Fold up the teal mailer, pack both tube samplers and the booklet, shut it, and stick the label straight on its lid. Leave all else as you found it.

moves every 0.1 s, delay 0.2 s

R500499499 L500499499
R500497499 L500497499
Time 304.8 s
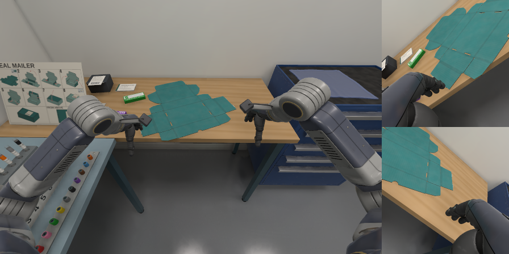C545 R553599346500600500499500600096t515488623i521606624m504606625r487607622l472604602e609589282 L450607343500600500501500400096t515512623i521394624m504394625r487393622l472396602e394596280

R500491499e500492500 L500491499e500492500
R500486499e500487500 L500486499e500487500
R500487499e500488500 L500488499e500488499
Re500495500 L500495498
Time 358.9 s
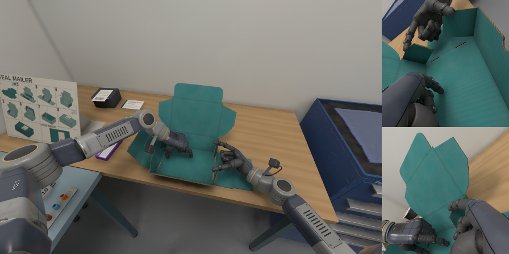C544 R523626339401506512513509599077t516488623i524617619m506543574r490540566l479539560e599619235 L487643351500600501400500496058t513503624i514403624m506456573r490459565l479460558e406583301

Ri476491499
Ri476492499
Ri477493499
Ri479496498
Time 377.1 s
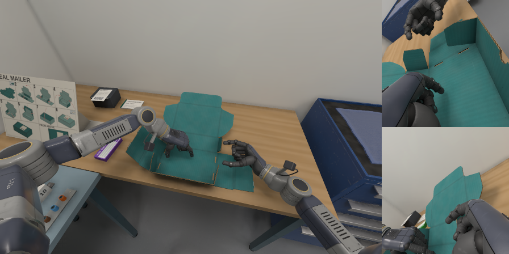C545 R533618339402512515515495599048t516504624i515590625m506543574r490540566l479539560e603615230 L489637347499600500400499496059t515504625i515402625m506456574r490459566l478460559e404580299

R500489524490490492500t498500500e526451553
R499489523490490492500
R500488523490490492500
R500489521491491492500e500468541
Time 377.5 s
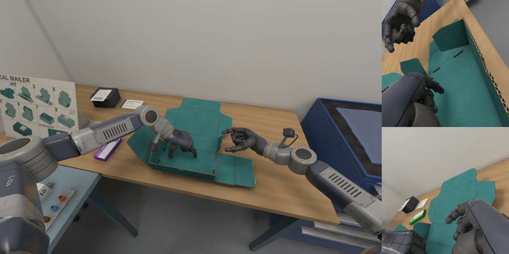C545 R533612349403525496498510599049t515503624i515590625m506543574r490540566l479539560e619590256 L491636345499600500400499496060t515504625i515402625m506456574r490459566l478460559e405578300

R500493513495495495500e497484525
R500498504498499498500e498496509
R500499499e499502501
Re499502501
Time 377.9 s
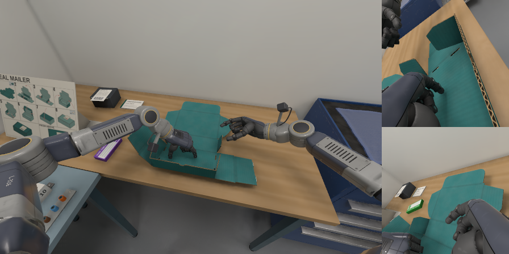C545 R534609355406532485491520598049t515503624i515590625m506543574r490540566l479539560e620581267 L491636344499600500400499496060t514504624i515402625m506456574r490459566l478460559e405578300

hold
hold
hold
R499500499 L499500500
hold
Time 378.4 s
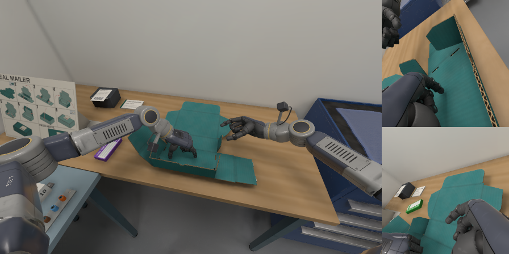C545 R534609355406532485491520598049t515503624i515590625m506543574r490540566l479539560e619581267 L491635345499600500400499496060t514504624i515402625m506456574r490459566l478460559e405578300

L499499500
hold
R499500499
hold
